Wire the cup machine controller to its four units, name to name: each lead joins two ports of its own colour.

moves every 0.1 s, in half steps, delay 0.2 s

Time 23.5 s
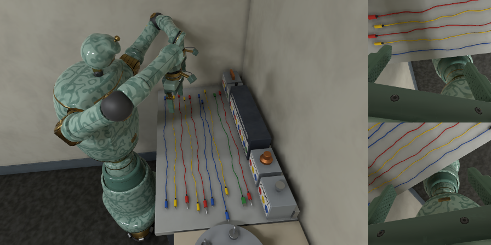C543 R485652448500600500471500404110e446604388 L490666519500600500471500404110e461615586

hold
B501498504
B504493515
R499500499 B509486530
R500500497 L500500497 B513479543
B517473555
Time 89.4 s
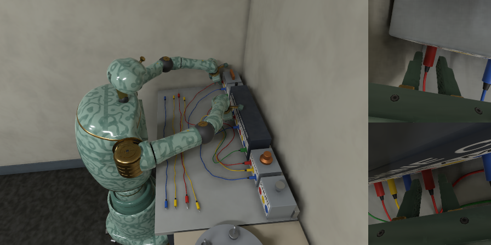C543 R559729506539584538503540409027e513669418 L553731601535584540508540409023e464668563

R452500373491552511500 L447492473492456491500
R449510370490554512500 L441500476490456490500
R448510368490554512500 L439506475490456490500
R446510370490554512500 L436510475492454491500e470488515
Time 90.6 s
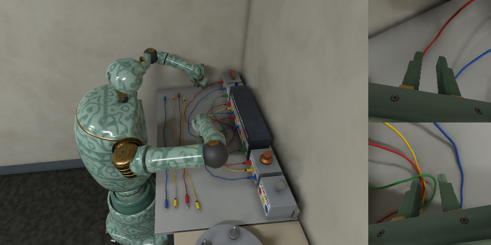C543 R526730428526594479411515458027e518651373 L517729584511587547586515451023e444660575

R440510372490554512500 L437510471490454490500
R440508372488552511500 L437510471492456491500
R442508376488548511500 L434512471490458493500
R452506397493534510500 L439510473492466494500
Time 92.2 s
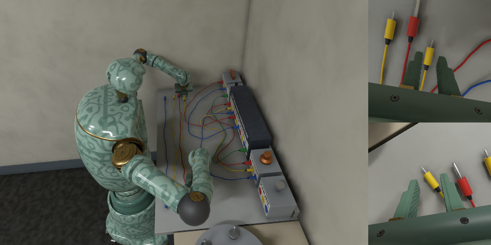C543 R502738377492592462402500520033e501659332 L490738572497592539600500507023e430663579

R497510500 L499510499
hold
L500500500
hold
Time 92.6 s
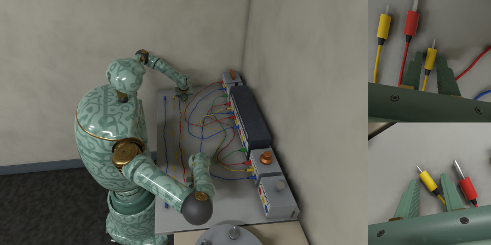C543 R502742378492592462402500520033e502661333 L490743572497592539600500507022e431663579

R500500500500500500467 L500500500500500500478
hold
hold
hold
hold
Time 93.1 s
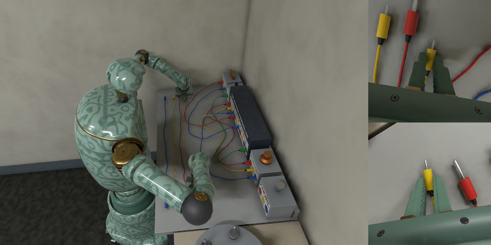C543 R502742378492592462402500520012e502661333 L490743572497592539600500507012e431663579

hold
R504478513 L506480497
R510454529500498500500 L516460496500502500500
R531442553500494500500 L533448500501514501500
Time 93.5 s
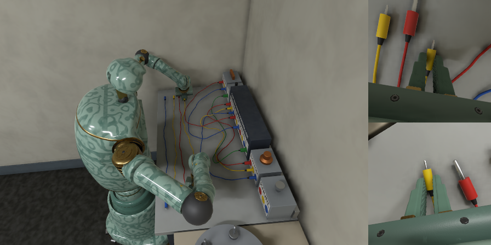C543 R502742378492592462402500520012e502661333 L490743572497592539600500507011e431664579

R554446575500486500500 L545450501503526503500
R574460587503470497500 L552462506504536504500
R579474587504456496500 L552476509504540504500
R574482590504448493500 L552482509504542504500
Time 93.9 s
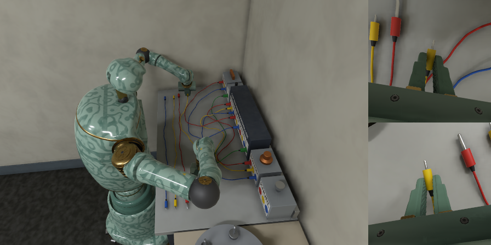C543 R511731391496592462401500512012e508655342 L498732572501592540600502493011e433661578

R562486595506446492500 L553484510504542504500
R549492602507446493500 L553486513504544504500
R539494609506444495500 L552488514504544504500e513498496
R533496611506444495500 L552490517504542502500e514494495
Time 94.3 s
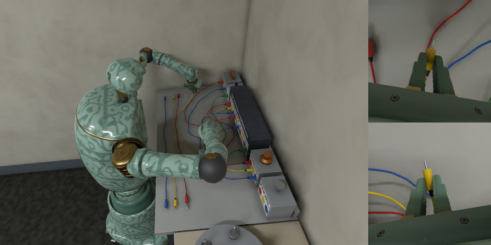C543 R527727414515593468405505470012e516649364 L511728574511591541591507459011e439660577

R532496613507444493500 L550492521504542502500e513502496
R530496614507446493500 L547492524504544504500e513504496
R530498614506446495500 L549492526504544504500
R530496614506444495500 L549492526504544504500
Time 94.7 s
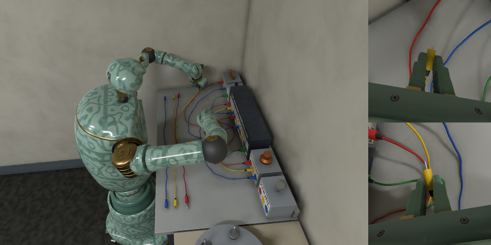C543 R533726435528593478422509438012e518648378 L521727578520590539576511436011e441660576

R529496613507444493500 L546494525504542504500
R528496614507444493500 L546494525506542503500
R529496616507444493500 L546496525506544503500
R529496616506444495500 L546496525504544504500
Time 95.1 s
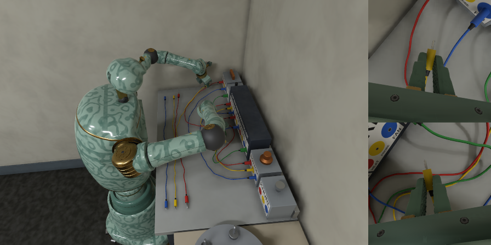C543 R540725460537593495453514413012e519649393 L531726584528590533551515415011e445661575

R529498616506446495500 L546502523504542504500
R535508613506452495500 L546514520506542503500
R541522602506460495500 L545524516506540503500
R540538566504476496500 L539532510503526503500
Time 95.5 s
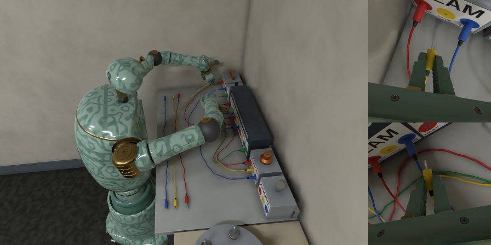C543 R546725485538591514491518402012e516654407 L542726589535590526521519404011e450663572

R534544528503490497500 L531534504
R521528505 L517522501501502499500
R509510497
hold
